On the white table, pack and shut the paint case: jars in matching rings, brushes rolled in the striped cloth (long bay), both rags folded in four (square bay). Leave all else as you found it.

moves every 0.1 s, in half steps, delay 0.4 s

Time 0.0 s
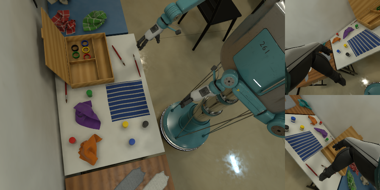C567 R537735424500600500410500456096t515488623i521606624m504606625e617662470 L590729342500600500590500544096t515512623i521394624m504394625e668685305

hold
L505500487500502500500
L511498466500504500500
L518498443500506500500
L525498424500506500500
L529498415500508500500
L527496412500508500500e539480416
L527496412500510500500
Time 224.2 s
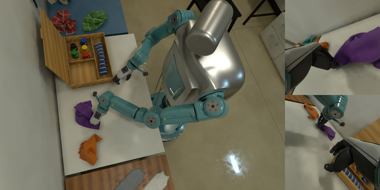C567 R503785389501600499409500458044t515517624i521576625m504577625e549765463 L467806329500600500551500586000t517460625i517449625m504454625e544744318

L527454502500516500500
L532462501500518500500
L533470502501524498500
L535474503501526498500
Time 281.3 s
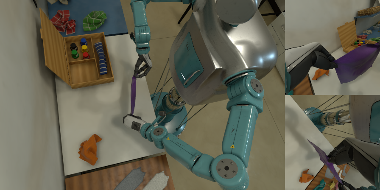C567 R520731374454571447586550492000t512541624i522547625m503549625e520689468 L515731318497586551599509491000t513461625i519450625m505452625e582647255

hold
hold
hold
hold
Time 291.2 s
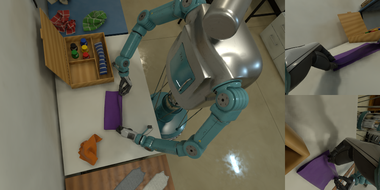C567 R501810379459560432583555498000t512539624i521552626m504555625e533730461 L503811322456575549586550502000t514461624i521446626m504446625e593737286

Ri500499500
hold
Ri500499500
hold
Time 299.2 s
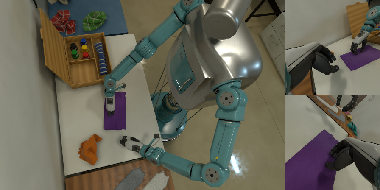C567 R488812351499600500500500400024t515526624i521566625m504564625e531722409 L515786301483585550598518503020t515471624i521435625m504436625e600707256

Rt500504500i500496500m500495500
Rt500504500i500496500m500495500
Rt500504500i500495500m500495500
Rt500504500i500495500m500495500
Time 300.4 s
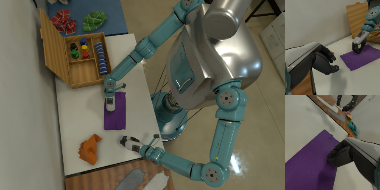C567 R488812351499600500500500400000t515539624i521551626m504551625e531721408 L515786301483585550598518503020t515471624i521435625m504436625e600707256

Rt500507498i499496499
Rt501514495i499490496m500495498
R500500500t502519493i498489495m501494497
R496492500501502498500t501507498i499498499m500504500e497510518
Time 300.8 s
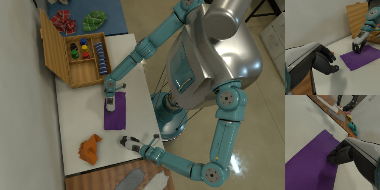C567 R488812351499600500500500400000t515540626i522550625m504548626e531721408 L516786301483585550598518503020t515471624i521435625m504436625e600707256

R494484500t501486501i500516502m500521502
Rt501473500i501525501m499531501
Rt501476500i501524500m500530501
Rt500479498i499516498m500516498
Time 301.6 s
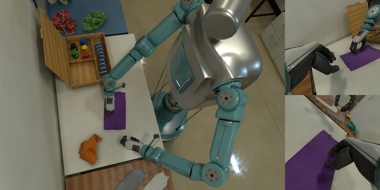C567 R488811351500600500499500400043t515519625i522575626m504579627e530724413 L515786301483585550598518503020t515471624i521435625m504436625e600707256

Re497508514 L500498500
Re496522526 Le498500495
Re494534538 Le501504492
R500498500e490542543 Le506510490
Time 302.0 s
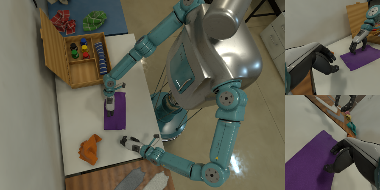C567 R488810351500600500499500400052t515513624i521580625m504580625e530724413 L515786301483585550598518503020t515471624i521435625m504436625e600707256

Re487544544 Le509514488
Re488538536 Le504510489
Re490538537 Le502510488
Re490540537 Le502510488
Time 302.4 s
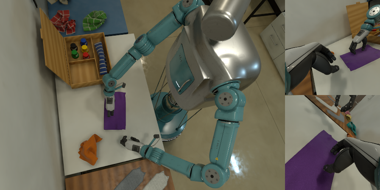C567 R488810351500600500499500400052t515513624i521580625m504580625e529729419 L515786302483585550598518503020t515471624i521435625m504436625e600708255

Re489540539 Le502510488
Re489540539 Le502510488
Re489540539 Le502510488
Re489540539 Le502510488
Re489540539 Le502510488
Re489540539 Le502510488
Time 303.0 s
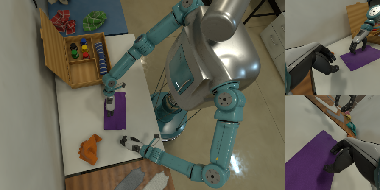C567 R488810351500600500499500400052t515513624i521580625m504580625e529729419 L515786301483585549598518503020t515471624i521435625m504436625e601708255

Re489540539 Le502510488
Re489540539 Le502510488
Re489540539 Le502510488
Re489540539 Le502510488
Re489540539 Le502510488
Re489540539 Le502510488
Re489540539 Le502510488
Re489540539 Le502510488
R500500500
hold
hold
R500506500
R503512499
R503510499
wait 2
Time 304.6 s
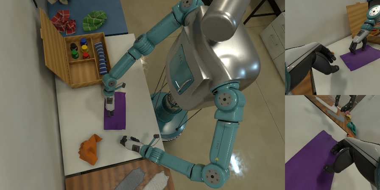C567 R488811351500600500499500400052t515513624i521580625m504580625e529728418 L515786301483585550598518503020t515471624i521435625m504436625e600707255

hold
R500502500500498500500
R500504500
R500506500
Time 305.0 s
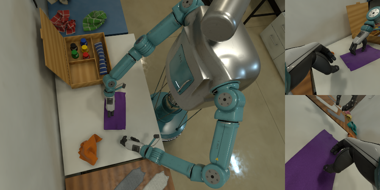C567 R488812351500600500499500400052t515513624i521580625m504580625e530728417 L515786301483585550598518503020t515471624i521435625m504436625e600707255

R500508500
R500508500
hold
Ri500501500
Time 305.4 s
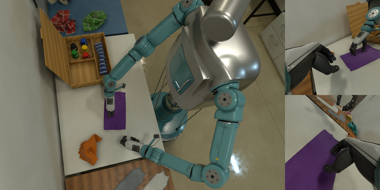C567 R488813351500600500500500400052t515513624i521580625m504580625e530727415 L515786301483585550598518503020t515471624i521435625m504436625e600707255

R501504503t499502500m499502500
Rm499502501
hold
R501504503t499502500i501501501
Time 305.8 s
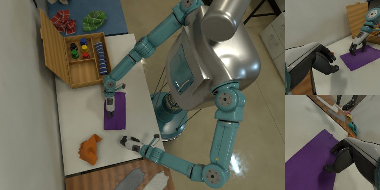C567 R488813350500600500500500400053t516512624i521580625m505579625e530726413 L516786301483585550598518503020t515471624i521435625m504436625e600707255

Rt499502500
Rm500502501
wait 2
Rt500505500i500495499m500496500
Rm500495500
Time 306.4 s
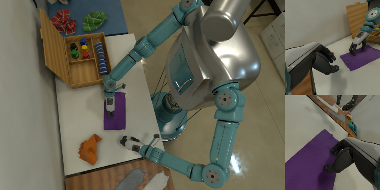C567 R488813350500600500500500400051t515514624i521580626m504580625e530727414 L516786302483585550598518503020t515471624i521435625m504435625e600707255

Ri500495500m500495500
Rt501504500i500495500m500495500
R501506503t500504500i500496500m500495500
Rt500504500i500495500m500495500
Rt500504500i500495500m500495500
Rt500505500i500495500m500495500
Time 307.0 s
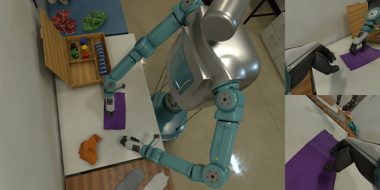C567 R488813350500600500500500400043t515517624i521575625m504575625e530727414 L516786301483585550598518503020t515471624i521435625m504436625e600707255

Rt500505500i500495500m500495500
Rt500505500i500495500m500495500
Rt500506500i500495500m500495500
Rt500506500i500495500m500495500
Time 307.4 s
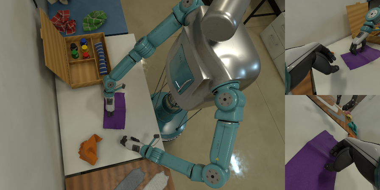C567 R488813350500600500500500400036t515519624i521570625m504570625e530726413 L516786301483585550598518503020t515471624i521435625m504436625e600707255

R503506503t500506500i500495500m500495500
R503504503t500507500i500495500m500495500
Rt501507500i500494500m500495500
Rt501507500i500494500m500495500
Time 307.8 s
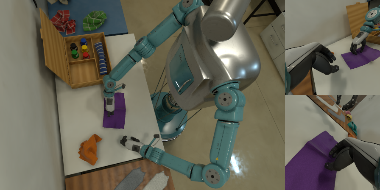C567 R488813350500600500500500400026t515522625i521564625m504564625e530726413 L516786302483585550598518503020t515471624i521435625m504436625e600707255

R503506503t500507499i500494500m500495500
Rt500507499i500494500m500495500
Rt500507499i500494499m500495500
R501506503i500494499m500495500
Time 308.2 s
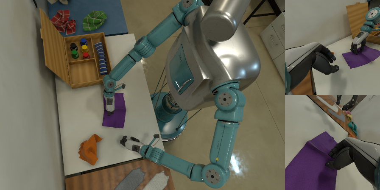C567 R488813350500600500500500400014t515529625i521558626m504558625e530727414 L516786302483585550598518503020t515471624i521435625m504436625e600707255

R501508503t500505500i500494499m500495500
Rt500501500m500495500
Rt500504499i499498499m500499499
R502506505t501513496i499492497m500496498
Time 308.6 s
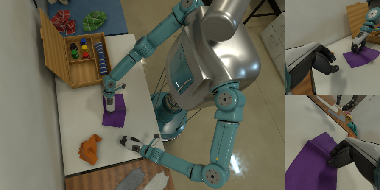C567 R488813350500600500500500400003t515535624i521552626m504552625e530727413 L516786301483585550598518503020t515471624i521435625m504436625e600707255

Rt502521493i498488495m500494497
Rt502523492i498485494m500492496
hold
hold
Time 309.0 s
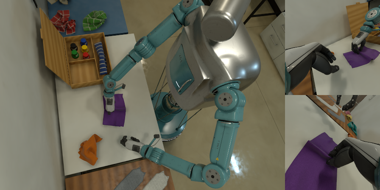C567 R488813350500600500500500400001t515534625i521551626m504551625e530726413 L516786301483585550598518503020t515471624i521435625m504436625e600707255

hold
hold
R498494506
R498480506
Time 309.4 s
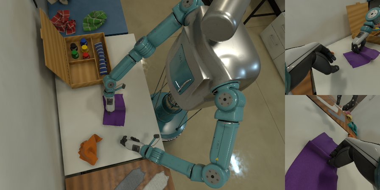C567 R488813350500600500500500400001t513534625i517550625m503550625e530727413 L516786301483585550598518503020t515471624i521435625m504436625e600707255

R501466503e487510557
R504458501e481502555
R502454501
R502454501
R500454504
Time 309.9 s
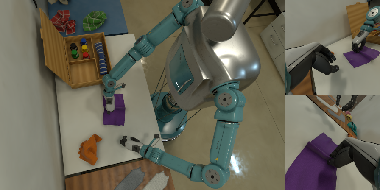C567 R488810351500600500500500400001t513534625i517550625m503550625e528729420 L515786301483585550598518503020t515471624i521435625m504435625e600707255

R498452506500502500500
R496452505500504500500
R497454507500508500500
R496456509498510499500
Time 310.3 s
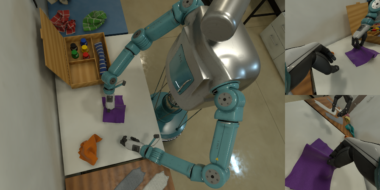C567 R488801351500600500500500400001t513534625i517550625m503550625e525728429 L515786301483585550598518503020t515471624i521435625m504436625e600707255

R496456511498512499500
R496454511500512500500
R494454510500512500500
R493456512500512500500
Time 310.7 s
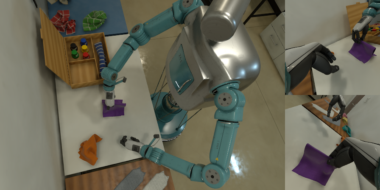C567 R487789353500600500495500400001t513534625i517550625m503550625e523726436 L515786301483585550598518503020t515471624i521435625m504436625e600707255

R495458513501510498500
R496464511501508498500
R495474507500506500500
R499488504500504500500
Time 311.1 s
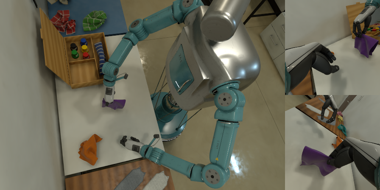C567 R486781355500600500487500401001t513534625i517550625m503550625e521725442 L515786301483585550598518503020t515471624i521435625m504436625e600707255

hold
R500500500
hold
hold
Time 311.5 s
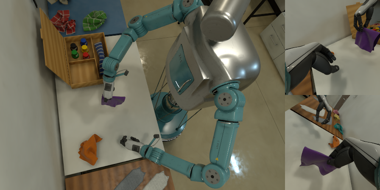C567 R485774357500600500481500402001t513534625i517550625m503550625e520723444 L515786301483585550598518503020t515471624i521435625m504436625e600707255

hold
hold
hold
hold
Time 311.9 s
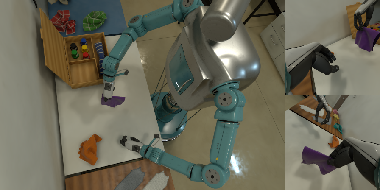C567 R485774357500600500481500402001t513534625i517550625m503550625e520723444 L515786301483585550598518503020t515471624i521435625m504436625e600707255

hold
hold
hold
hold
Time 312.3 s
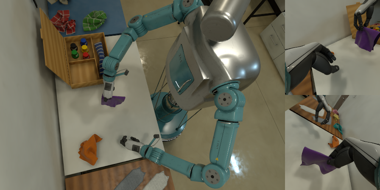C567 R485774357500600500481500402001t513534625i517550625m503550625e520723444 L515786301483585550598518503020t515471624i521435625m504436625e600707255

hold
hold
hold
hold
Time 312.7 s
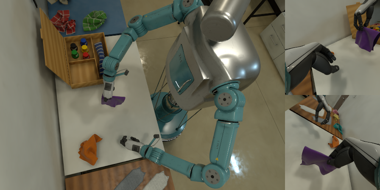C567 R485774357500600500481500402001t513534625i517550625m503550625e520723444 L515786301483585550598518503020t515471624i521435625m504436625e600707255

hold
hold
hold
R495492513497508501500
R488482525494514500500
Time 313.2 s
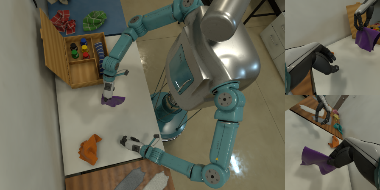C567 R485774357500600500481500402001t513534625i517550625m503550625e520723444 L515786301483585550598518503020t515471624i521435625m504436625e600707255

R483474538489520500500
R480470546487526501500
R479468550485528501500
R477468549485528499500
R476470551487528499500
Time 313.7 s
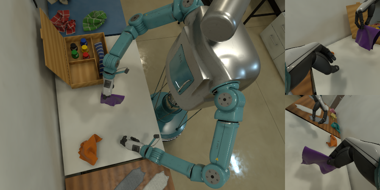C567 R483770362499600494470495405001t513534625i517550625m503550626e521724450 L515786301483585550598518503020t515471624i521435625m504436625e600707255

R474474552487528501500t505524492
R471478553485528501500
R469482552485526501500m502492496
R469486552485526505500
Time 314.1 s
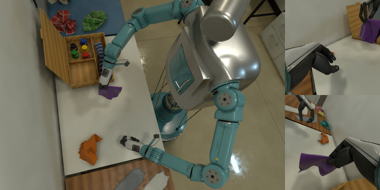C567 R479764371498599486454486412001t512534625i517550625m503550626e525724462 L515786301483585550598518503020t515471624i521435625m504436625e600707255

R468490550485526511500i502485494
R468494550484524513500
R465498551486524514500
R463500552487524512500t504524491m500490495
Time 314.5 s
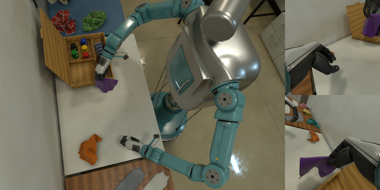C567 R471760383491596475436475427001t512534625i517550625m504551626e530724472 L515786301483585550598518503020t515471624i521435625m504436625e600707255

R464502550485524511500i494490495
R462506550484524513500
R463508546484524513500
R465508542485524511500
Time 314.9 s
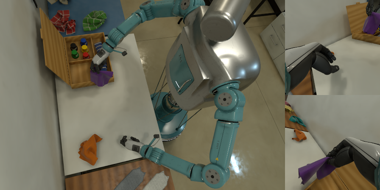C567 R464759393478592468429463440000t513534625i525546624m504552627e537727478 L515786301483585550598518503020t515471624i521435625m504436625e600707255

R465510540487524512500
R459516544487522517500
R452520546488518519500
R447526542490516522500t505525491
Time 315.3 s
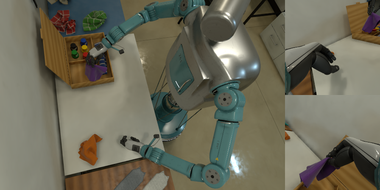C567 R456760402465586463424451458000t513534625i525545624m502552627e545731479 L515786301483585550598518503020t515471624i521435625m504436625e600707255

R450528536490516522500
R460526527491514518500
R471518519494512515500
R486510509
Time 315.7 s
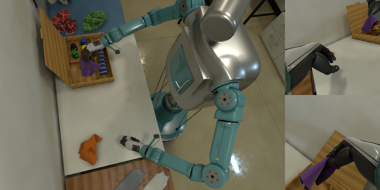C567 R444764412447576462427436475000t512534625i525545624m502552627e549737474 L515786301483585550598518503020t515471624i521435625m504436625e600707255

hold
R499500502
hold
hold
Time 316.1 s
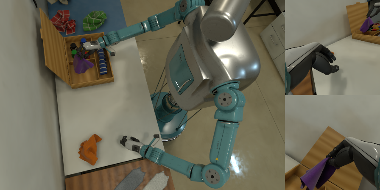C567 R439768416439569462431430482000t512534625i525545624m502552627e549740468 L515786301483585550598518503020t515471624i521435625m504436625e600707255

hold
hold
hold
hold
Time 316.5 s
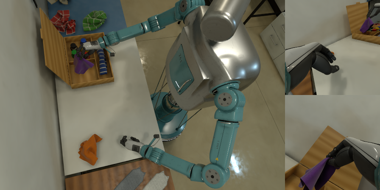C567 R439768416439570463431430482000t512534625i525545624m502552627e549740468 L515786301483585550598518503020t515471624i521435625m504436625e600707255

hold
hold
R498496499500500494500 L498494499
R496494499504500484500 L496488499498500499500
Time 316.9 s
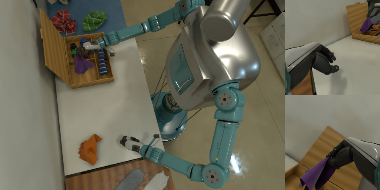C567 R439768416439570463431430482000t512534625i525545624m502552627e549740468 L515786301483585550598518503020t515471624i521435625m504436625e600707255

R494490498507500477500 L492482499
R496490499507500471500 L492478499496500500500
R496490500508500469500 L490476498
R496490500508500467500 L491478496496498499500
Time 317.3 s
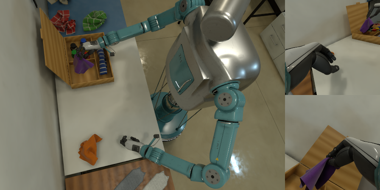C567 R439767416442573463428433481000t512534625i525545624m502552627e548739469 L515785301483585549598518503020t515471624i521435625m504436625e601707255

R494490500508500467500 L488476498
R494492500508500469500 L490478498497500501500
R494492498508500469500 L490474498497500501500
R494490498508500467500 L492476499496500500500
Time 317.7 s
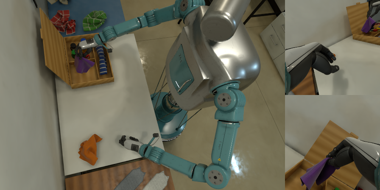C567 R438765416462587469414455478000t512534625i525545624m502552627e541733473 L513780301483587547598517503020t515471624i521435625m504436625e603707255

R494490500508500467500 L490476498
R494492500508500469500 L490478498496500499500
R494492498508500469500 L490476498
R494492498510500469500 L492478499498500499500
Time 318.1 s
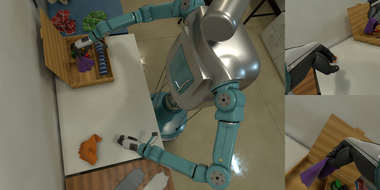C567 R438764416481594473406474476000t512534625i525544624m502552627e532726472 L511775300483588545598518503020t515471624i521435625m504436625e603707255

R496492499507500475500 L492482499497500501500
R498496499505500482500 L494486498
R498498499502500490500 L498492499
R500498500501500496500
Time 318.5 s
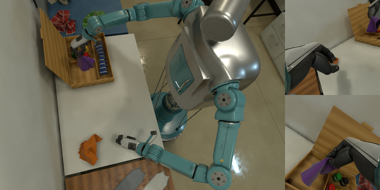C567 R438763416505598480403500475000t512534625i525544624m502552627e523719467 L509770300483589543598517503020t515471624i521435625m504436625e603705254

hold
R500500500
hold
hold
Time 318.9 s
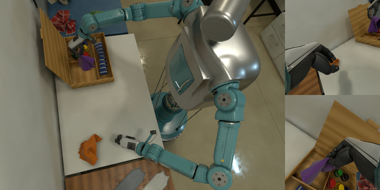C567 R438762416511598481403507475000t512534625i525544623m502552627e520717464 L508769300483589542598518502020t515471624i521435625m504436625e603705254

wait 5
R502500501506498496500
R506498502514496492500
R510496502521494489500
R513496501524494488500
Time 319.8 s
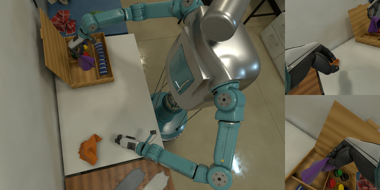C567 R438762416511598481403506475000t512534625i525544623m502552627e520717464 L508769300483589542598518502020t515471624i521435625m504436625e603705254

R512498502527494487500
R514498503527494485500
R514496503529492485500
R512496502528492487500
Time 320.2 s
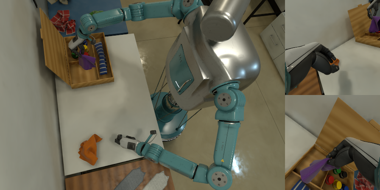C567 R440762416517598492405515474000t512534625i524544623m502552627e517714461 L508769300483589542598518502020t515471624i521435625m504436625e603705254

R512498502527492487500
R514498503527494487500
R515498501527494487500
R513498501527494487500
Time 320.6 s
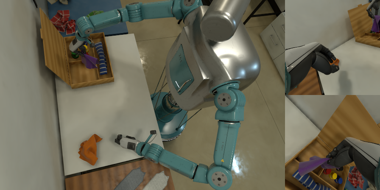C567 R443761418528595516409531473000t512534625i524544623m502551627e513710455 L508769300483589542598518502020t515471624i521435625m504436625e603705254

R510498502522494487500
R508498501516496491500
hold
hold
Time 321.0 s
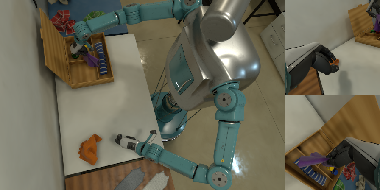C567 R446761419535588532413543476000t512534625i524544623m502551627e510706447 L508769300483589542598518502020t515471624i521435625m504436625e603705254

hold
hold
hold
R488496498489502506500
